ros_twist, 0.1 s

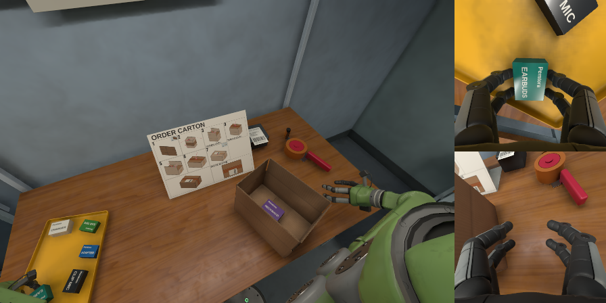R 406 -491 115, 66 33 -68, 22 -94 -25, 56, tips 18 -36 146, 18 36 147, -18 36 147, -18 -36 147. L 245 585 25, 0 0 -100, -82 -57 0, 50, tips 18 33 147, 18 -34 147, -18 -33 147, -18 33 147. Base. Camera 107 -14 803, 63 -12 -77, -18 -98 0

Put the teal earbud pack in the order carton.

right_twist: {linear: {x: 0.000, y: 0.000, z: 0.000}, angular: {x: 0.00, y: 0.00, z: 0.00}}
right_gripper: {position: 0.055}
right_thumb: {thumb_x: 0.000, thumb_y: 0.000, thumb_z: 0.000}
right_index: {index_x: 0.000, index_y: 0.000, index_z: 0.000}
right_middle: {middle_x: 0.000, middle_y: 0.000, middle_z: 0.000}
right_ring: {ring_x: 0.000, ring_y: 0.000, ring_z: 0.000}
left_twist: {linear: {x: 0.000, y: 0.000, z: 0.000}, angular: {x: 0.00, y: 0.00, z: 0.00}}
left_gripper: {position: 0.032}
left_thumb: {thumb_x: 0.000, thumb_y: -0.066, thumb_z: -0.019}
left_index: {index_x: 0.000, index_y: 0.074, index_z: -0.019}
left_middle: {middle_x: 0.000, middle_y: 0.073, middle_z: -0.019}
left_ring: {ring_x: 0.000, ring_y: -0.075, ring_z: -0.019}
cmd_vel: {linear: {x: 0.000, y: 0.000}, angular: {z: 0.00}}
